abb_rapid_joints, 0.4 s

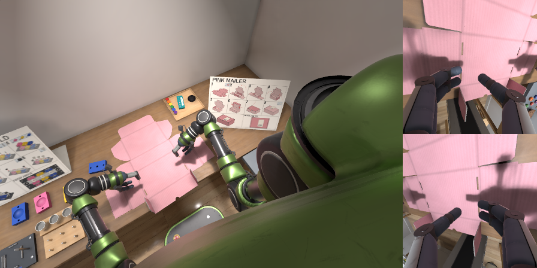R joints 9 -1 94 62 -102 87, 447 -132 92, -2 38 -93, 4 -92 -38, 30, tips 0 -24 145, 12 23 147, -12 23 147. L joints 9 -5 98 63 -98 90, 435 127 93, 1 -38 -92, 4 -92 38, 30, tips 0 24 145, 12 -23 146, -12 -24 146. Torso joints 726. Base. Camera 91 -34 914, 42 -26 -87, -52 -85 0
T_ROB_R: MoveAbsJ [9.4,-0.8,94.0,62.3,-101.8,87.2], vmax, fine, tool0;
T_ROB_R: g_MoveTo 30.0;
T_ROB_R: Set_thumb [0.0,-24.1,145.4];
T_ROB_R: Set_index [11.5,22.5,146.7];
T_ROB_R: Set_middle [-11.5,23.4,146.7];
T_ROB_L: MoveAbsJ [9.3,-4.6,98.0,62.6,-97.6,89.7], vmax, fine, tool0;
T_ROB_L: g_MoveTo 29.8;
T_ROB_L: Set_thumb [0.0,23.8,145.3];
T_ROB_L: Set_index [11.5,-22.8,146.4];
T_ROB_L: Set_middle [-11.5,-23.5,146.4];
Set_torso [725.5];
Set_base [0.0,0.0,0.0];

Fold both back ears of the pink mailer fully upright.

T_ROB_R: MoveAbsJ [14.2,15.3,69.8,60.0,-102.1,77.5], vmax, fine, tool0;
T_ROB_R: g_MoveTo 30.4;
T_ROB_R: Set_thumb [0.0,-23.6,145.6];
T_ROB_R: Set_index [11.5,22.4,146.8];
T_ROB_R: Set_middle [-11.5,23.0,146.6];
T_ROB_L: MoveAbsJ [15.5,10.5,76.3,61.0,-99.9,80.8], vmax, fine, tool0;
T_ROB_L: Set_thumb [0.0,23.9,146.0];
T_ROB_L: Set_index [11.5,-22.9,146.4];
T_ROB_L: Set_middle [-11.5,-23.2,146.3];
